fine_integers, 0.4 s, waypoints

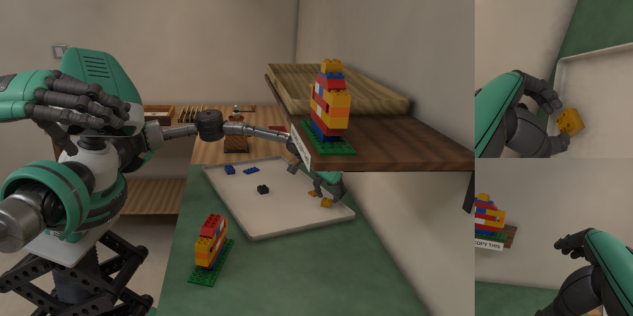R 404 -441 464, 58 42 -70, 80 -12 59, 96, tips 15 -12 123, 21 106 124, 4 106 125, -13 107 122, -28 104 102. L 780 235 41, 8 30 -95, -96 28 1, 33, tips 15 -23 124, 24 -71 126, 7 -71 125, -10 -40 66, -22 -39 60. Base. Camera 683 -865 621, -17 91 -39, 98 19 1
40378,-44076,46406,19480,19882,11470,9600,1494,-1205,12306,2112,10569,12422,395,10637,12531,-1254,10673,12161,-2816,10438,10222,77956,23458,4137,-17178,23043,2855,3297,1487,-2268,12428,2353,-7062,12557,651,-7069,12535,-1018,-3993,6590,-2170,-3880,5970,0,0,0

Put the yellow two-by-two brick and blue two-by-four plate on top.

40394,-44053,46415,19469,19880,11459,9600,1492,-1201,12307,2112,10562,12425,393,10631,12533,-1256,10666,12164,-2816,10434,10224,77893,23476,2267,-17202,23045,2738,1366,1475,-2493,12441,2362,-6722,12575,650,-6750,12541,-1024,-3991,6579,-2142,-3874,5977,-1,5,3
